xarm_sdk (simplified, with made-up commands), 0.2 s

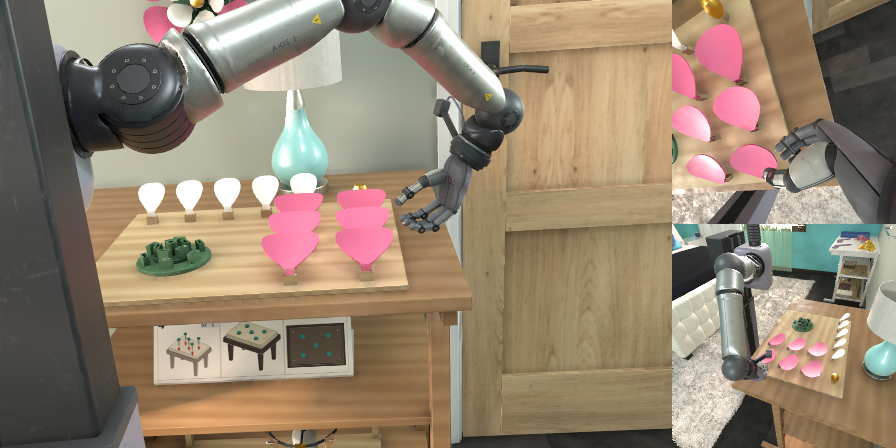R 306 -480 894, -19 93 -31, 29 -25 -92, 23, tips 13 21 105, 18 57 106, 3 56 105, -10 57 102. Base. Camera -649 -340 1237, 94 -3 -35, -6 -100 -7
arm.set_servo_cartesian([306.5, -479.9, 894.3, -108.7, -12.7, 16.0])
arm.set_gripper_position(243)
arm.move_thumb(12.6, 21.1, 104.8)
arm.move_index(17.6, 57.4, 105.7)
arm.move_middle(3.4, 56.1, 105.4)
arm.move_ring(-10.4, 57.3, 102.3)
base.move(0.0, 0.0, 0.0)

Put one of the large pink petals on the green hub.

arm.set_servo_cartesian([308.2, -478.4, 874.8, -109.2, -13.3, 16.4])
arm.set_gripper_position(167)
arm.move_thumb(12.6, 26.1, 103.8)
arm.move_index(17.6, 52.4, 104.7)
arm.move_middle(3.4, 54.7, 105.5)
arm.move_ring(-10.5, 55.3, 102.4)
